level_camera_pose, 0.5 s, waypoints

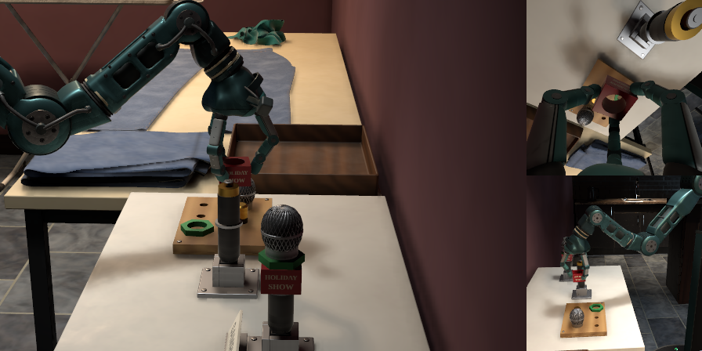R -43 452 1328, 0 100 0, -100 0 -4, 51, tips 0 -31 151, 31 18 152, -31 18 152. Base. Camera 605, 0 33 94, 100 -1 0
R489613582500600500400500496051t500500500i500500500m500500500 B500500500

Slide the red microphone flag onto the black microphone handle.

R488600556500600500400500509036t500507497i485491495m515491495
